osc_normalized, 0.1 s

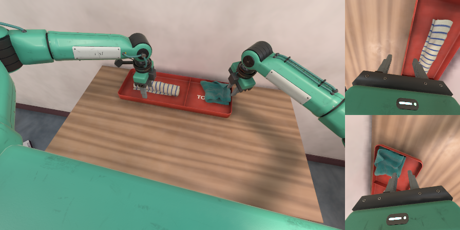R 677 -116 136, 18 10 -98, -84 -51 -20, 30. L 590 249 132, 0 0 -100, 100 1 0, 60. Base. Head 14 55. Camera 126 18 673, 55 14 -83, 24 -97 0

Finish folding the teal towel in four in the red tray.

[0.004, 0.014, -0.005, -0.014, -0.005, 0.042, 0.45, 0.000, 0.000, 0.000, 0.000, 0.000, 0.000, -0.09, 0.000, 0.000, 0.000, 0.000, 0.000]
